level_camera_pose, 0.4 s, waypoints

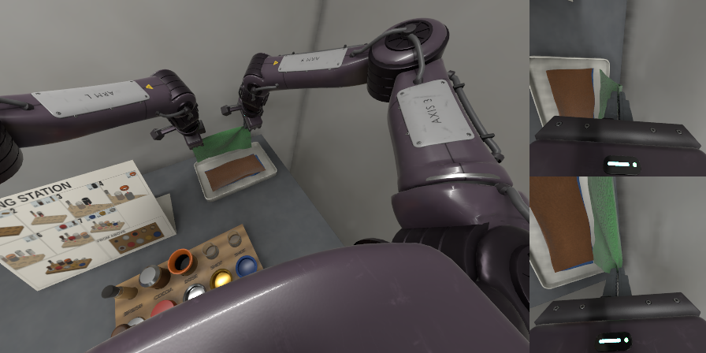R -73 459 582, -22 87 44, -39 -49 78, 2. L -260 459 491, -22 87 44, -39 -49 78, 2. Base. Camera 660, 0 81 58, 100 0 0
R482615396478587544461451578002 L435615373478587544461451578002 B500500500

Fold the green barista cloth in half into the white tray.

R481621402477587545461450577002 L435621379477587544461450577000
